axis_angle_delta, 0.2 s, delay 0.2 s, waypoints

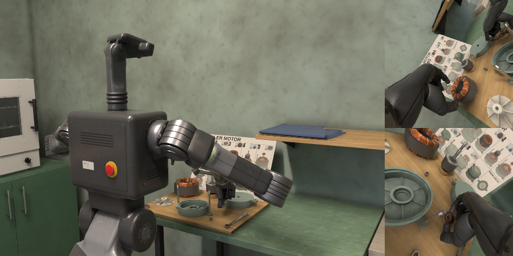R 446 -112 45, 0 0 -100, 94 34 0, 15, tips 17 25 107, 17 67 108, 6 44 65, -9 41 57, -21 41 52. L 456 183 181, 42 -4 -91, -67 66 -33, 29, tips 15 -16 124, 15 -77 125, 6 -44 74, -10 -40 66, -21 -39 60. Base. Camera -832 -853 595, 82 56 -15, 56 -83 -2

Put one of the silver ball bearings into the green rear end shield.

right position: 2.6 6.8 3.0; rotation: 0.06 -0.76 0.64 0.4; gripper: 0.0; thumb: 0.0 0.4 -0.2; index: 0.1 -0.8 -0.3; middle: 0.0 0.1 -0.2; ring: -0.1 0.3 -0.1; little: 0.0 0.0 0.0
left position: 0.0 0.0 0.0; rotation: -0.77 0.59 0.23 0.2; gripper: 3.0; thumb: 0.0 0.0 0.0; index: 0.0 0.0 0.0; middle: 0.0 0.0 0.0; ring: 0.0 0.0 -0.1; little: -0.1 0.0 0.0
base: 0.0 0.0 0.0
